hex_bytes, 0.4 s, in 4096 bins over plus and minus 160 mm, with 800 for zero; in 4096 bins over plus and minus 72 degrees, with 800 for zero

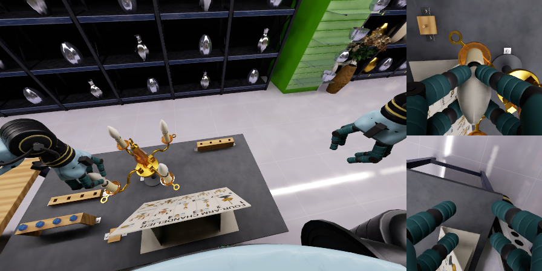R 423 336 224, 0 100 0, 44 0 -90, 33, tips 18 -25 131, 19 24 131, -19 24 131, -19 -24 131. L -363 447 187, 2 100 2, -13 -1 99, 3, tips 19 8 130, 19 -11 131, -19 -13 130, -19 12 130. Base. Head -10 50. Camera 736, 0 77 64, 100 0 0

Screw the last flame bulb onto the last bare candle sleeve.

800800800800800800B3F8008008008008008008008008008008008007FE8118018077FFC92FFF800800800800800800800800800800800800800800800800800
